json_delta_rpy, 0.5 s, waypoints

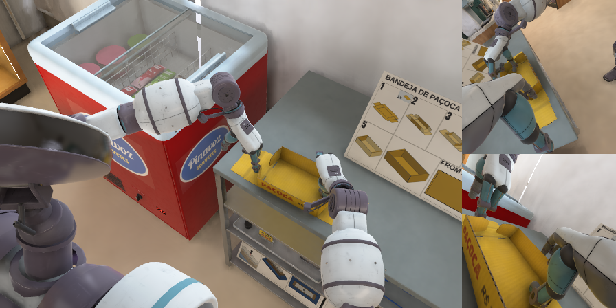R 797 -194 31, 37 22 -90, 77 47 43, 45, tips 22 13 144, 22 102 152, 9 55 93. L 728 52 53, 1 21 -98, 9 97 21, 72, tips 21 5 153, 22 -121 155, 8 -54 93. Base. Camera 7 -383 1122, 52 34 -78, 50 -86 -4

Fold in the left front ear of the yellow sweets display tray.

{"right": {"position": {"x": -3.5, "y": 2.3, "z": -11.4}, "rotation": {"roll": 0.3, "pitch": 0.0, "yaw": 6.7}, "grip": 0.47, "thumb": {"thumb_x": 0.1, "thumb_y": -11.4, "thumb_z": 1.0}, "index": {"index_x": 0.1, "index_y": 0.0, "index_z": 0.0}, "middle": {"middle_x": -0.3, "middle_y": 0.0, "middle_z": -0.3}}, "left": {"position": {"x": -4.0, "y": -58.6, "z": -9.0}, "rotation": {"roll": 0.1, "pitch": -0.3, "yaw": 0.1}, "grip": 0.60, "thumb": {"thumb_x": 0.6, "thumb_y": -0.9, "thumb_z": 0.3}, "index": {"index_x": -1.0, "index_y": 0.5, "index_z": -0.8}, "middle": {"middle_x": -0.5, "middle_y": -0.1, "middle_z": -0.3}}}
